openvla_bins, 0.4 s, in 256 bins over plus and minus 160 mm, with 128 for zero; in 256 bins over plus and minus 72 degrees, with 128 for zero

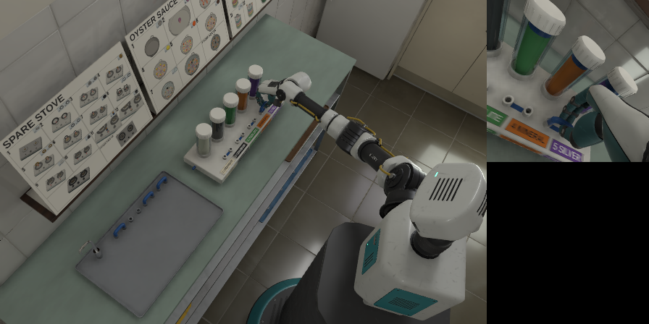R 82 -233 1779, -11 48 87, -81 -55 20, 5, tips 14 36 124, 23 56 125, 6 57 125, -10 43 56, -22 42 51. Base. Camera 1485, 8 -51 -86

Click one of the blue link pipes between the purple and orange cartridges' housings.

128 130 131 128 128 128 0 129 129 127 128 128 128 128 128 128 128 128 128 128 128 128 128 128 128
